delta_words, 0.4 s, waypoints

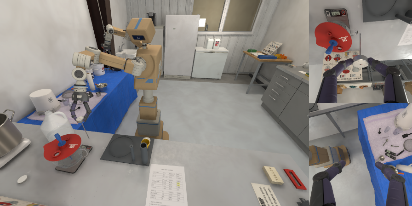R -535 380 1448, -17 92 -35, -89 0 45, 75, tips 0 -46 146, 0 45 147. L -406 454 532, -7 89 -44, 98 -1 -18, 33, tips 0 25 145, 0 -25 146. Base. Camera 807, -1 56 83, 100 1 0

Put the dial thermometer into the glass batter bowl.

R right 0 tipaway 0 close 1t500500500i500500500 L left 153 down 10 away 18 cw 20 tipleft 1 close 15t500484494i500523492 B500500500
